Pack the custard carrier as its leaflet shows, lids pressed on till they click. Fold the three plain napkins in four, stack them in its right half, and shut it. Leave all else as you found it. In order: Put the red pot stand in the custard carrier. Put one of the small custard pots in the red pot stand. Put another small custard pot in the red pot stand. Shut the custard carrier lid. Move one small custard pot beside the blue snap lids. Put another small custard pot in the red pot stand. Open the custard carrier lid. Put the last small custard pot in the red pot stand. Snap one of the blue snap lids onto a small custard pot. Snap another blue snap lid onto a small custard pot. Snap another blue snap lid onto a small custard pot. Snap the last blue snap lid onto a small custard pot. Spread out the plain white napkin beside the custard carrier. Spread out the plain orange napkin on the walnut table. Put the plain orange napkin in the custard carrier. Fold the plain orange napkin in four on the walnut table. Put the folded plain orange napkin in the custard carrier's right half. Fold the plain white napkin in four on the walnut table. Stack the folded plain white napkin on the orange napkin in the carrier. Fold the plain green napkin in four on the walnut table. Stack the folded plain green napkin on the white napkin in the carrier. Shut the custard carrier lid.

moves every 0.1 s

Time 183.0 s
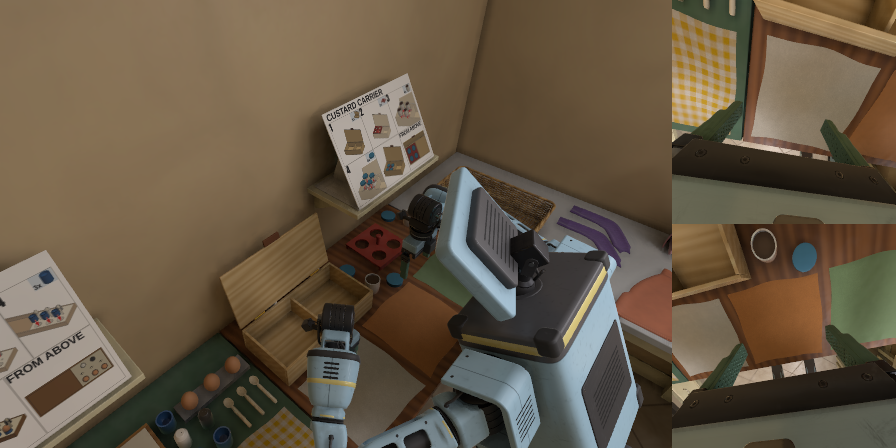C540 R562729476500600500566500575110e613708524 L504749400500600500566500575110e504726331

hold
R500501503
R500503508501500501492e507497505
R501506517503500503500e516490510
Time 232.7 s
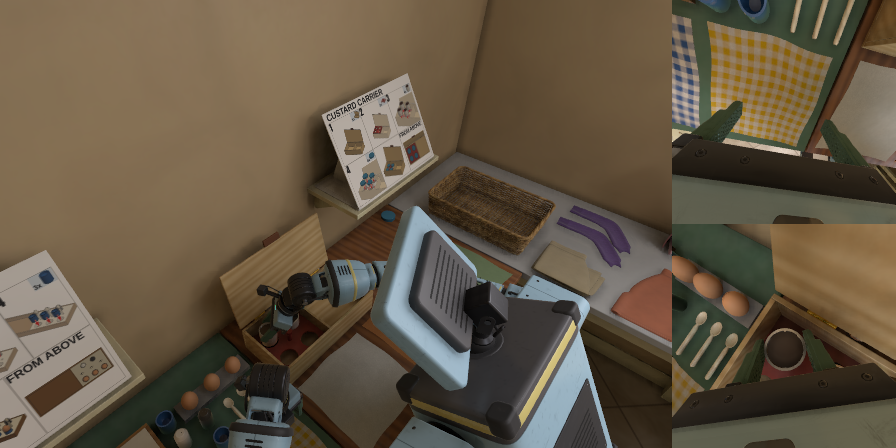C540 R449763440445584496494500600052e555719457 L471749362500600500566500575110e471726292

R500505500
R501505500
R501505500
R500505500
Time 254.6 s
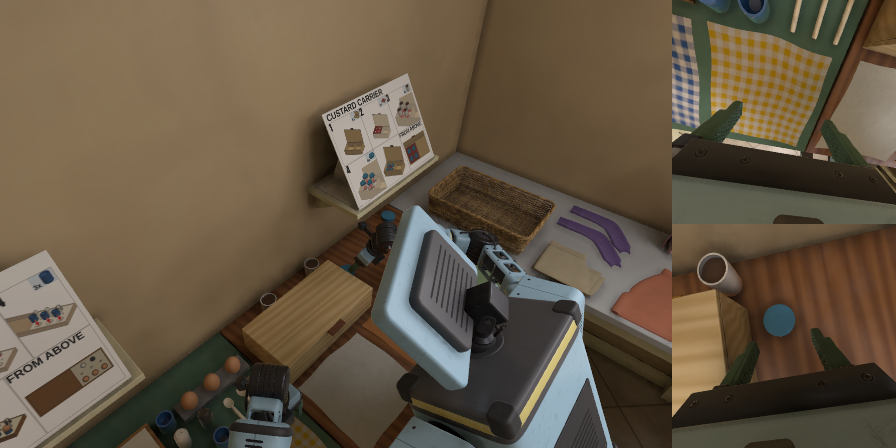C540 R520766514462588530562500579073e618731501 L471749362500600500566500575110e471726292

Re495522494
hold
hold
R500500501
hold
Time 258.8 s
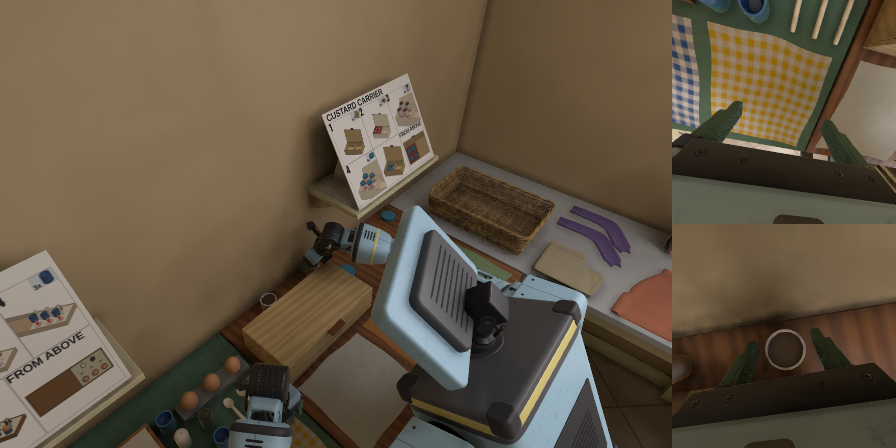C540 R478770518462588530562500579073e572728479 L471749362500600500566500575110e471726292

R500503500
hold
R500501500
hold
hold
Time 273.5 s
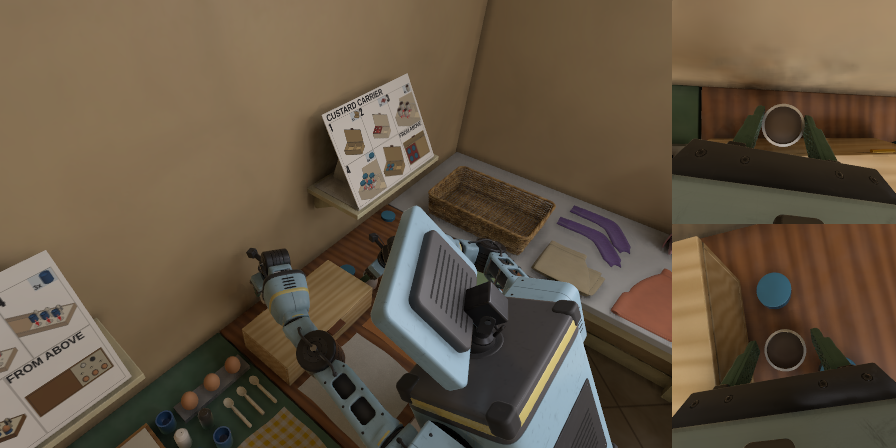C540 R529771506462587530562500579072e625740499 L446757477474591533578500562052e495714390

L502478497
L503481493e484494484
L504483488501501500500e474497477
L506487483500503499500
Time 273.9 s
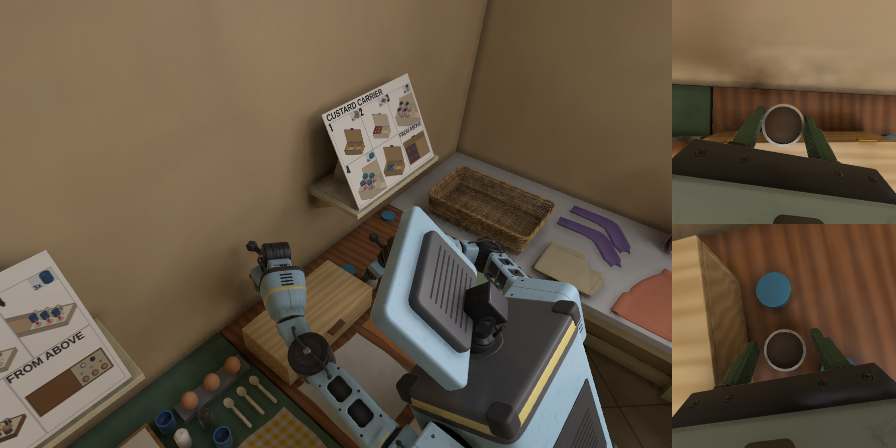C540 R529771506462587530562500579072e625740500 L448748475473591533579500562052e488711385

L507491478500504499500
L509495473500504500500
L510498470500504500500
L511499467500504499500
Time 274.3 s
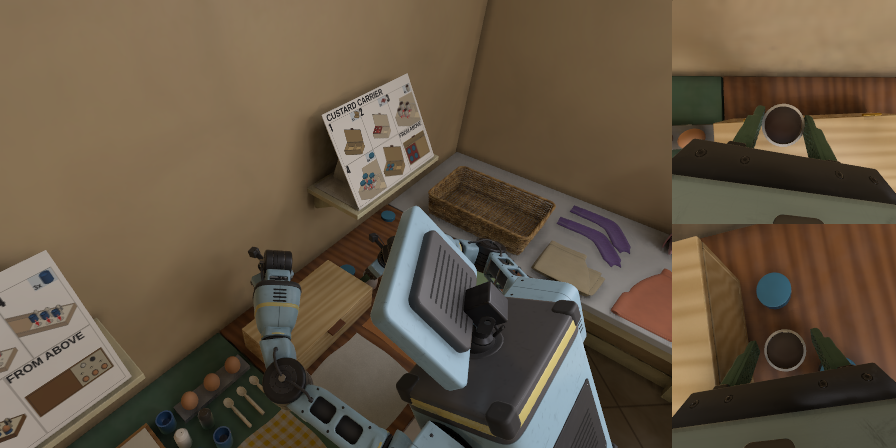C540 R529771506462587530562500579072e625740499 L451746463475590535582501557052e476714370

L511500466500505499500
L511499467500505499500e483505465
L511500467500505499500e486505467
L511501467500505500500e488506468
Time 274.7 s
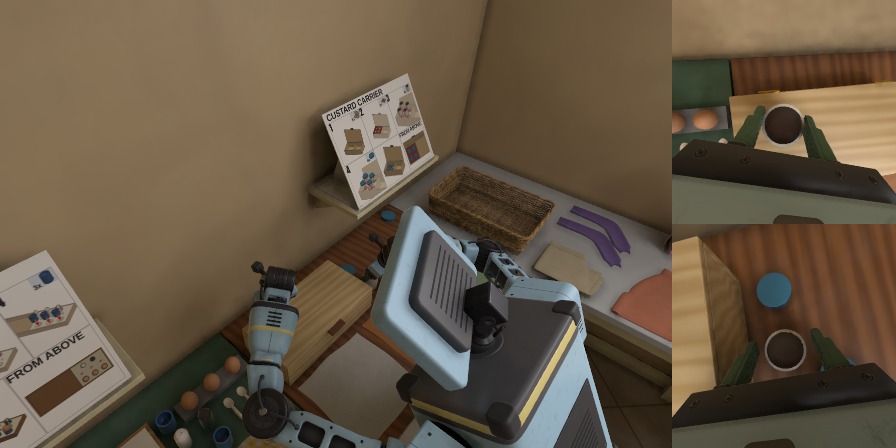C540 R529771506462587530562500579072e625740499 L456745449478590537586500551052e468717354

L511501467500505500500e489504466
L512501467500505500500
L512501467500506499500
L511502467499506499500
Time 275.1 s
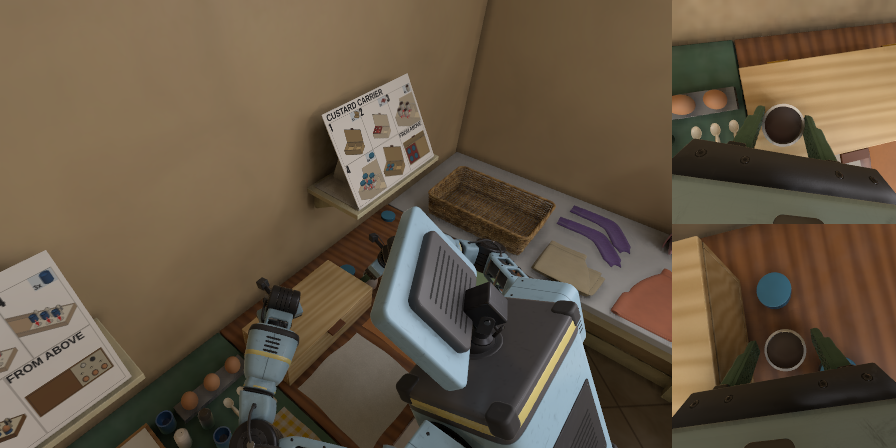C540 R529771506462587530562500579072e625740500 L462746434481590539590500544052e464720339

L511502467499505500500
L511502467500505500500
L511501467500505499500
L511501467500506500500
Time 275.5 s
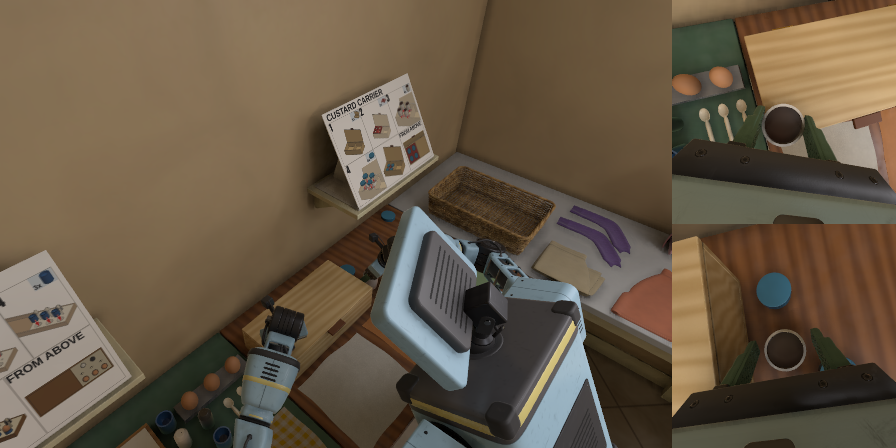C540 R529771506462587530562500579072e625740500 L466747421484590540593500538052e463721325

L512502467500506500500e502499466
L511502468500505500500e503498465
L510502470499505499500
L510502473499505499500
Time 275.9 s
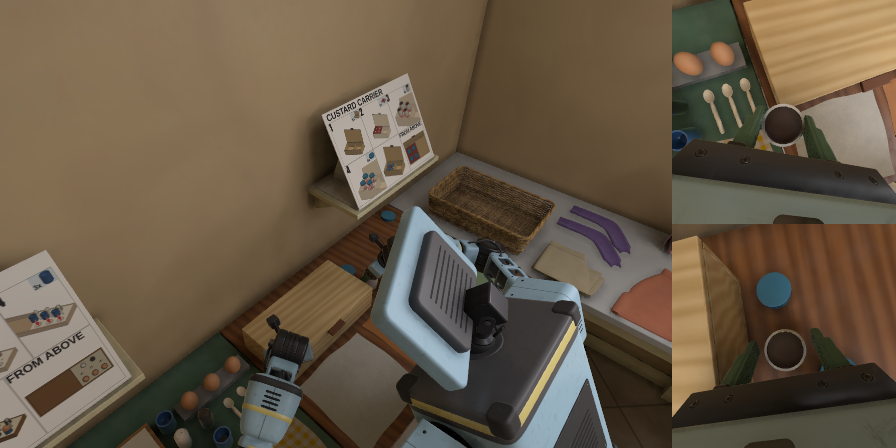C540 R529771506462587530562500579072e625740500 L472748405488591541596500529052e465721310

L508500478500503500500
L506500483500502500500
L504500489500502500500
L502500493
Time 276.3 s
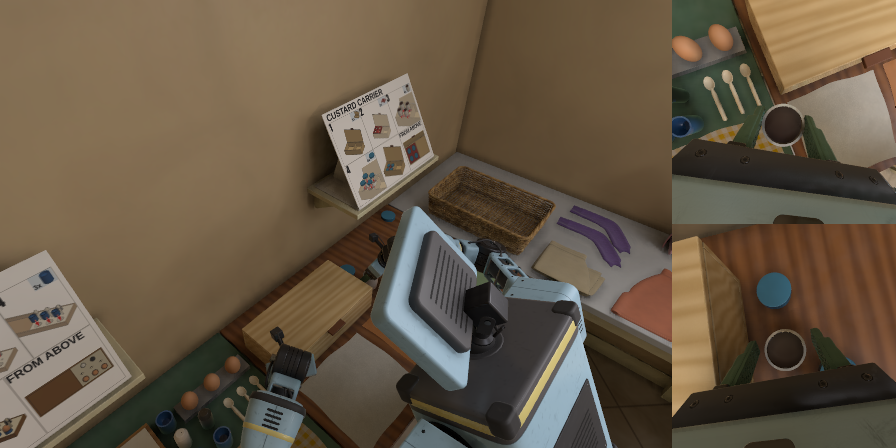C540 R529771506462587530562500579072e625740500 L475748397490590541597500525052e467721302

L501500496500501500500
hold
hold
hold
R501497499
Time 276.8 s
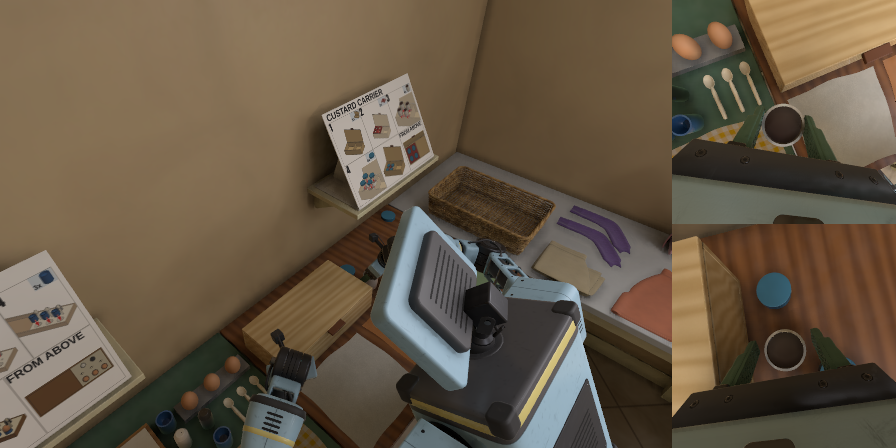C540 R529771506462587530562500578072e625740500 L475748396490590541597500524052e467721301

R502494498
R504489497
R505485495
R506480493
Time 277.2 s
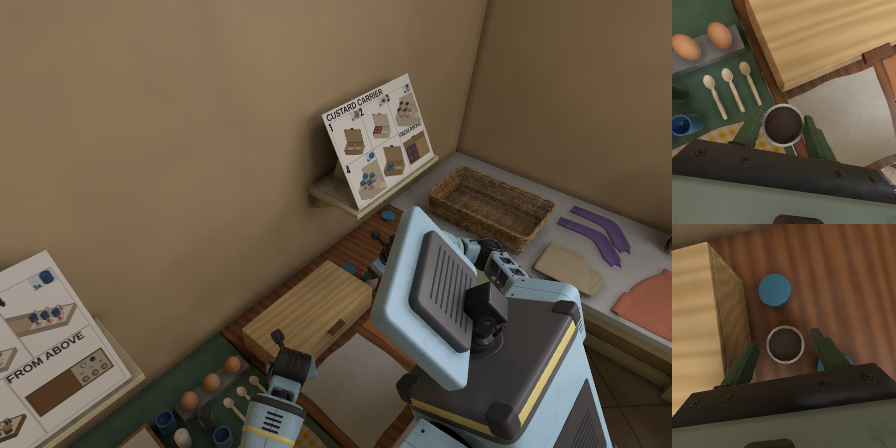C540 R531766504462587530562500579072e626738500 L475748396490590541597500524052e467721301

R507478490501500501500
R507478484502500503500
R506479478503501505504
R505480472505501507500
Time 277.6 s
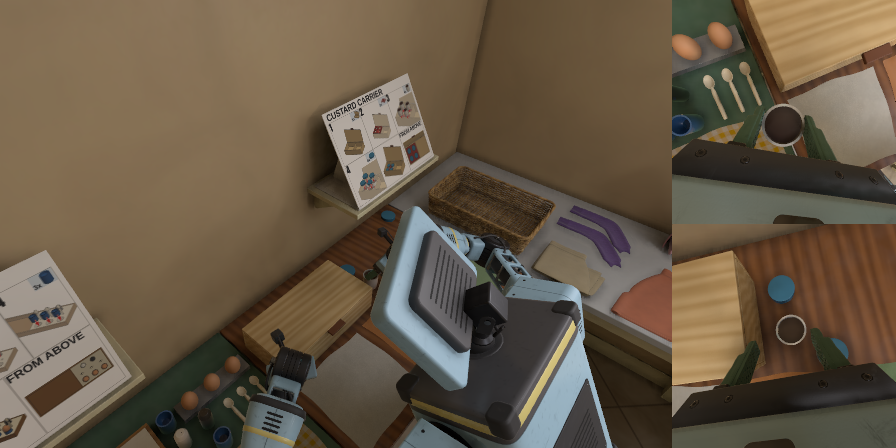C540 R534757497458585533562500578074e627735501 L475748396490590541597500524052e467721301

R503482467507501508503
R499486465507501508500
R495490465507501508500
R490495464506501508500
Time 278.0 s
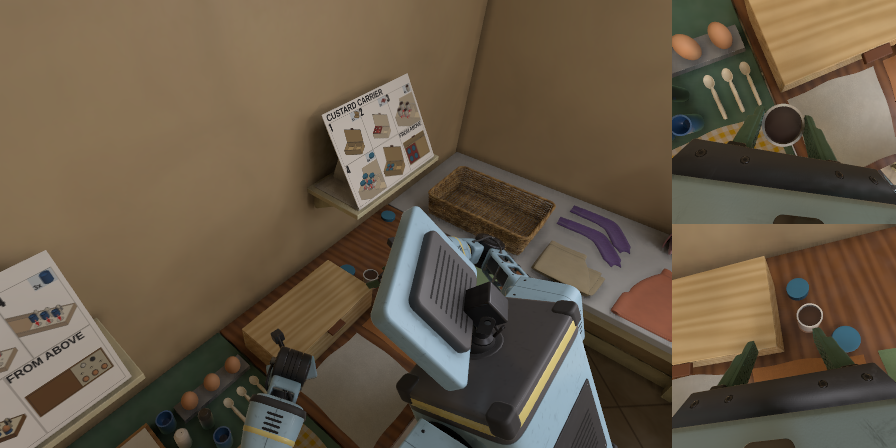C540 R534750482449575543564500577077e622736500 L475748396490590541597500524052e467721301

R485499463505501507500e468496497
R482503464505501506500e464484497
R480505464505501506500e460479495
R480506464505500506500e458477492
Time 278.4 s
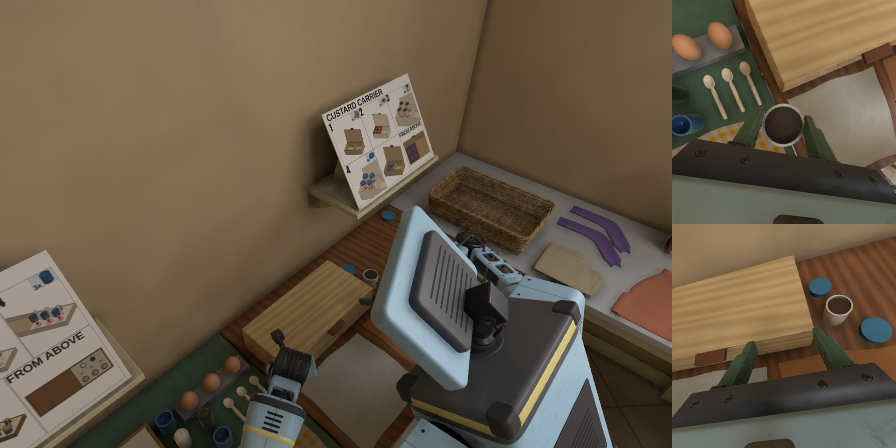C540 R526751466442565549565500576077e606731498 L475748396490591541597500524052e467721301

R480505465505500506500e456477487
R480505466505501506500e455476484
R481505468504501505500e457478480
R482506472503500504500e463480479
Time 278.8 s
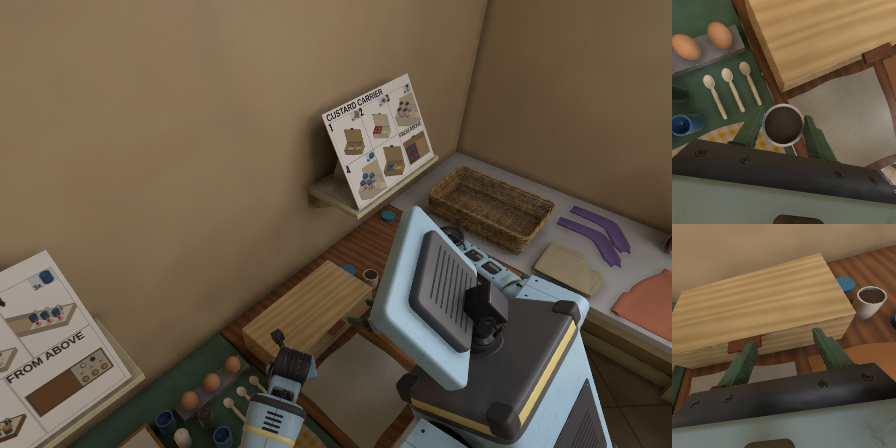C540 R518753451438556555566500575077e586721491 L475748396490591541597500524052e467721301

R482506476503500504500e467480478
R483506481503500503500e472482479
R484506484502500502500e478486482
R485505487501500502500e482487483
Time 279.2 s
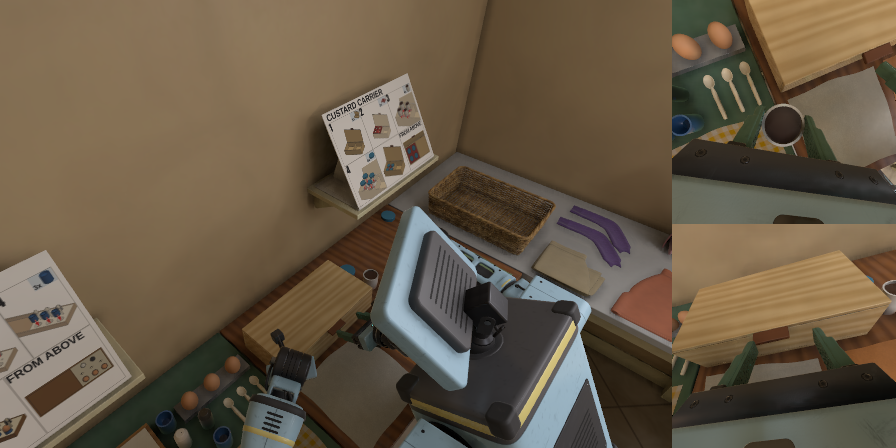C540 R510756442435550558566500575077e573714482 L475748396490590541597500524052e467721301

R488504489501500502500e485485485
R492503493e490489489
R495502495e494491493
R498501498500499500500
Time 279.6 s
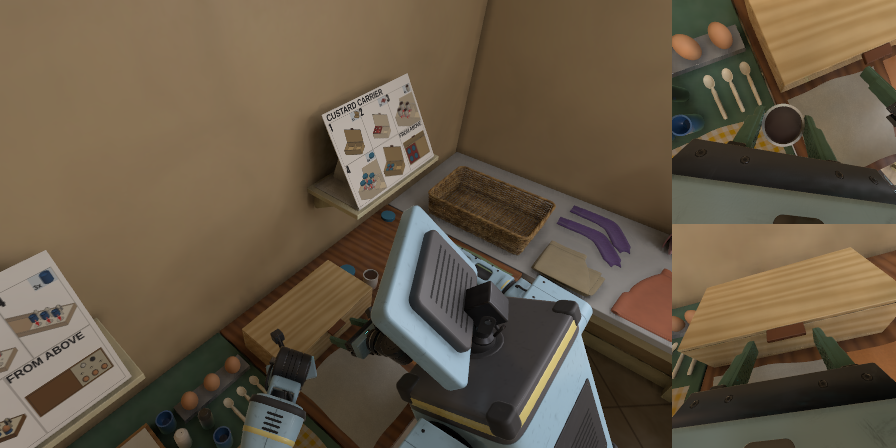C540 R506757438434548558566500575077e568709476 L475748396490590541597500524052e467721301

hold
hold
hold
R499500500e499496498
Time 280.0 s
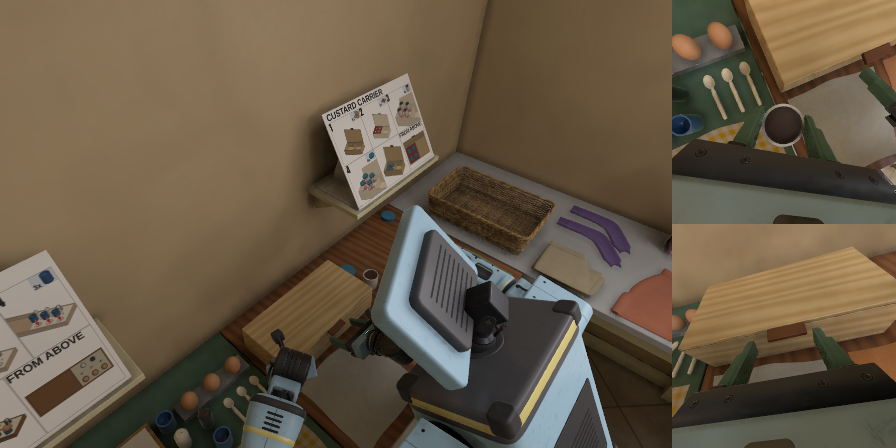C540 R506757438434548558566500575077e568708476 L475748396490590541597500524052e467721301

R499501501e498492496
R498502503e499490497
R497502504e500492499
R496502505e500492499 Le500499500
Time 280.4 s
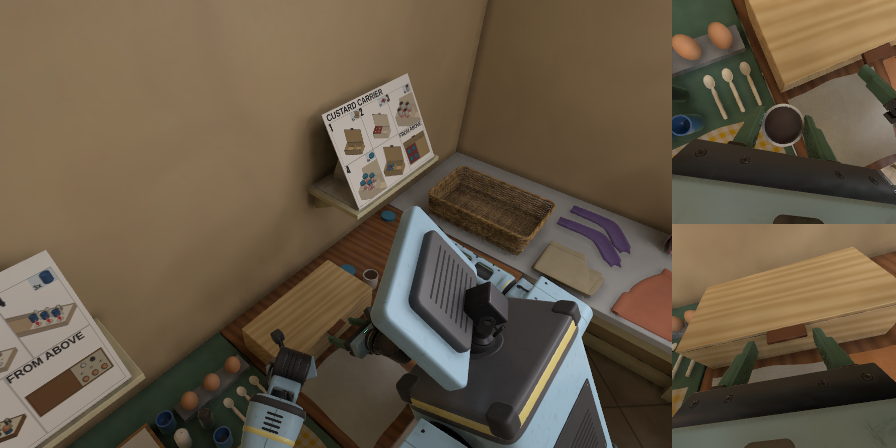C540 R505758440434548558566500575077e568704475 L475748396490590541597500524052e467721301

R495503506501499500500e500493498
R494503507e501496499
R495505506
R496503506
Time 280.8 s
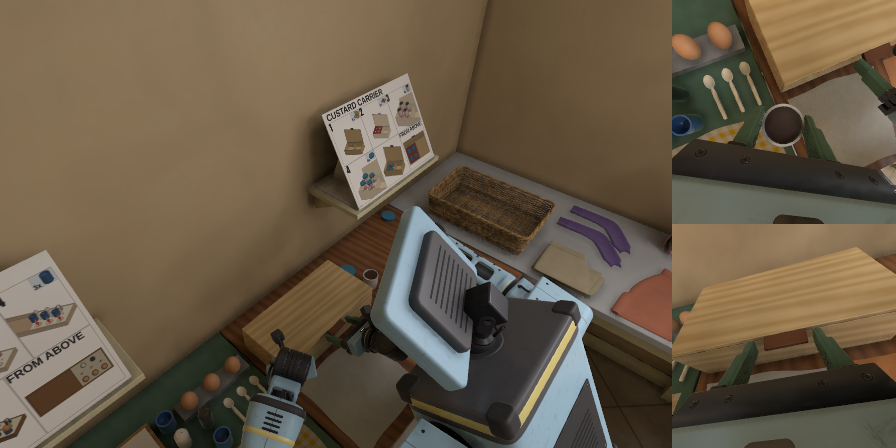C540 R502760442433547558565500576077e569703475 L475748396490590541597500524052e467721301

R497502505
R498501503
R498501502
R499501501
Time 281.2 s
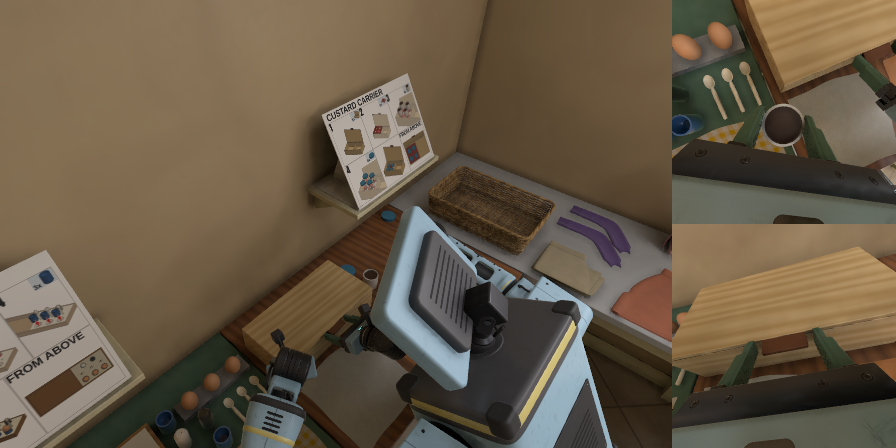C540 R501760444433547558565500576077e569703476 L475748396490590541597500524052e467721301

hold
hold
R500500500500500500497
hold
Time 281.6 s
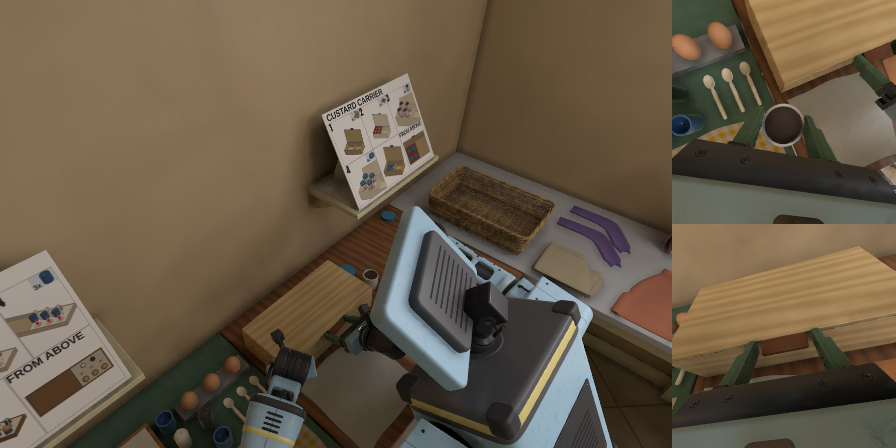C540 R501760444433547558565500576074e569703476 L475748396490590541597500524052e467721301

R500500500500500500497
hold
R500500500500500500497
hold
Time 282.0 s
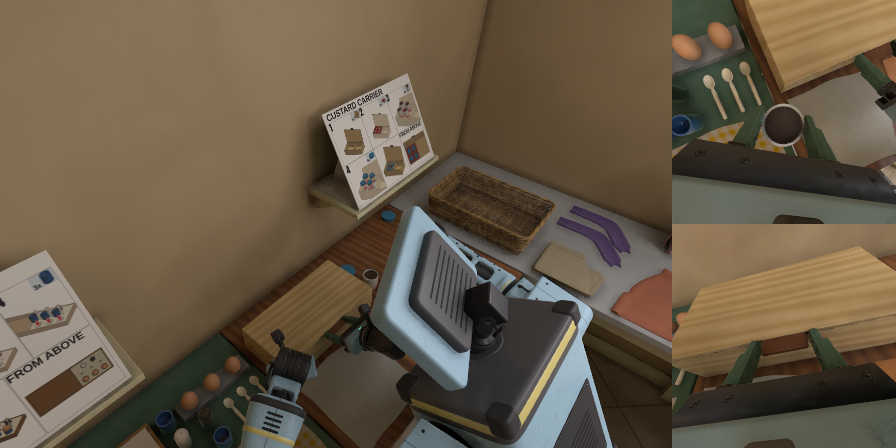C540 R501760444433547558565500576068e569703476 L475748396490590541597500524052e467721301

R500500500500500500497
hold
R500500500500500500497
hold
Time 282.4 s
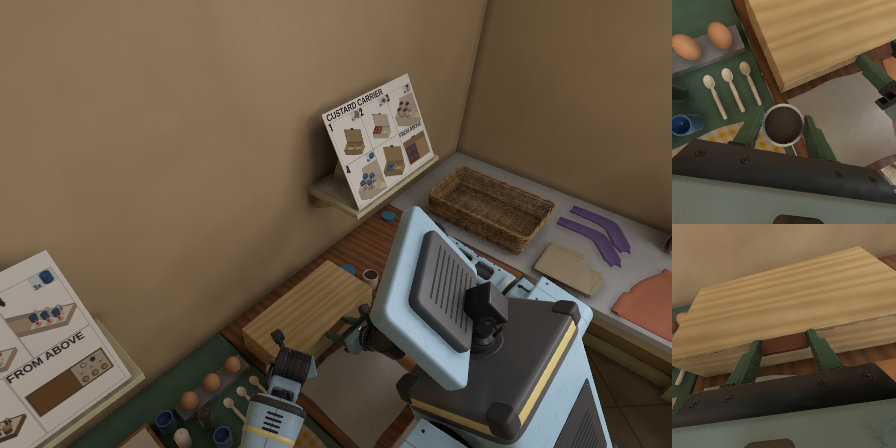C540 R501760444433547558565500576062e569703476 L475748396490590541597500524052e467721301

R500500500500500500497
hold
R500500500500500500497
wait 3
R500498500500499500500
R500497500
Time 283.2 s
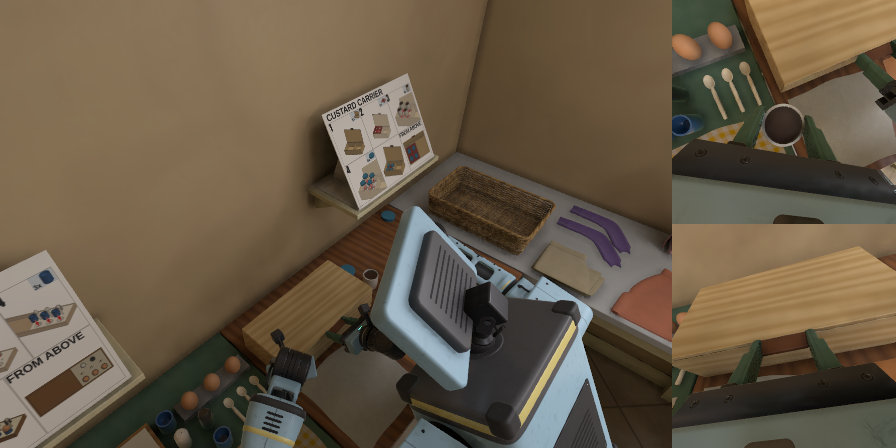C540 R501760444433547557565500576060e569703476 L475748396490590541597500524052e467721301

R500494500
R500491500500499500500
R500488501
R500487501
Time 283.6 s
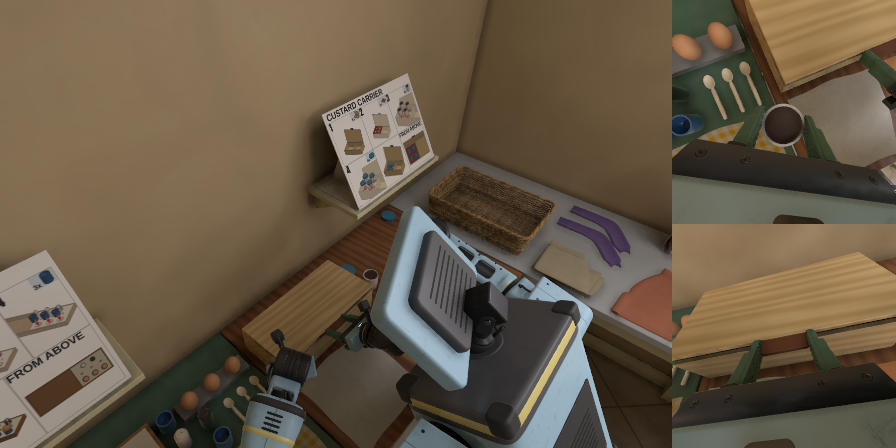C540 R501757444433547557564500576060e570701477 L475748396490590541597500524052e467721301

R499485501499500500500
R498483502
R498483502500499499500
R497483503500499499500
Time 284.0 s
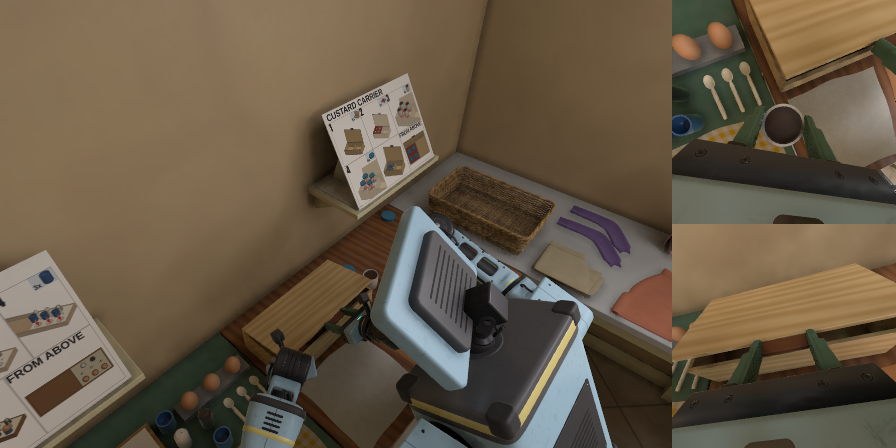C540 R501751444433549556565501576060e572697478 L475748396490590541597500524052e467721301

R497483503
R496483504
R496483504499500499500
R495483505
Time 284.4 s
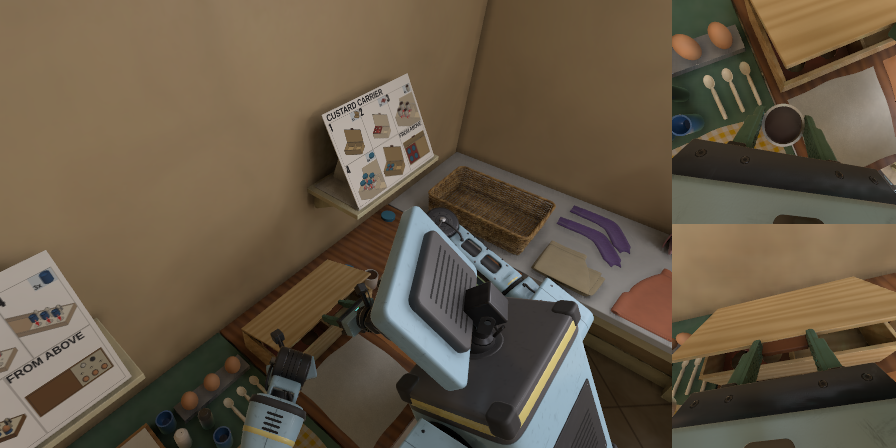C540 R499742446434550556564500576060e575692478 L475748396490590541597500524052e467721301

R495484505
R494485506
R493485506499500500500
R493485506499500499500
